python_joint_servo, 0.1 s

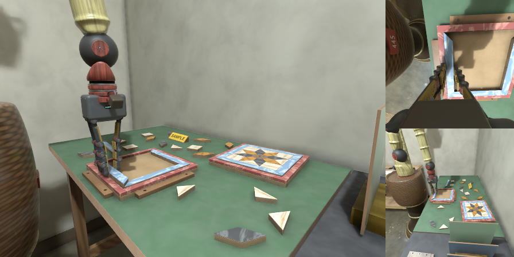R joints 13 4 49 118 0 9 -106, 349 -71 864, 0 0 -100, 100 7 0, 21. Torso joints 288. Camera 206 -588 1059, 62 76 -20, 77 -63 0
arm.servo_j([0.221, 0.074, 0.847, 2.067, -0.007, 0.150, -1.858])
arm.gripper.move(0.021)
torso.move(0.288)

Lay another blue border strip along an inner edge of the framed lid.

arm.servo_j([0.222, 0.081, 0.852, 2.063, -0.007, 0.142, -1.859])
arm.gripper.move(0.017)
